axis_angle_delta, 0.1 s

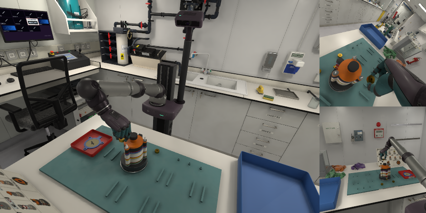R 684 133 227, 0 0 -100, -18 98 0, 10, tips 15 30 124, 15 65 125, 7 45 63, -10 43 56, -22 42 51. Base. Camera 1087 473 661, -81 -35 -47, -43 90 6

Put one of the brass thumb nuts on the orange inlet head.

position: -0.1 0.2 0.0; rotation: -0.04 0.21 -0.98 0.5; gripper: 0.0; thumb: 0.1 1.4 -0.4; index: 0.2 -1.4 -0.4; middle: 0.0 0.0 0.0; ring: 0.0 0.0 0.0; little: 0.1 -0.1 0.0
base: 0.0 0.0 0.0
